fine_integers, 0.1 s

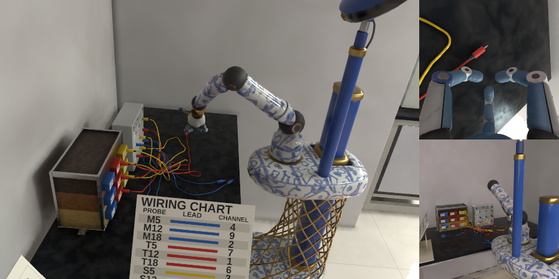R 427 -353 52, -2 -52 -85, -88 -39 26, 25, tips 0 -21 133, 18 11 132, -18 10 132. Base. Camera 677 1334 990, -17 -85 -50, -99 15 7
42708,-35280,5231,22573,-13596,3578,2545,0,-2074,13294,1753,1057,13245,-1814,1049,13232,0,0,0

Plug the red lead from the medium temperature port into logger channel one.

43092,-35472,5010,22579,-13580,3587,2552,0,-2144,13292,1813,1108,13297,-1864,1101,13280,1,0,1
